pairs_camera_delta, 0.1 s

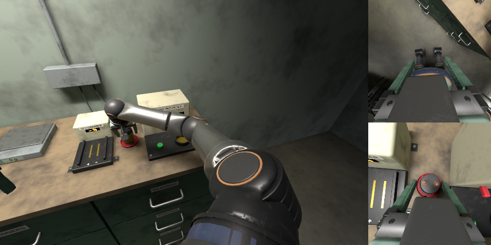R -268 49 748, -14 43 89, 95 -19 24, 68. L -258 105 175, 0 81 58, 45 -52 73, 80. Camera 1355, 0 -81 -58

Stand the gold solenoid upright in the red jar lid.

R: position x=+6 y=-15 z=-32 rotation rx=-0.1 ry=+0.1 rz=+0.0 | L: position x=+0 y=+0 z=+0
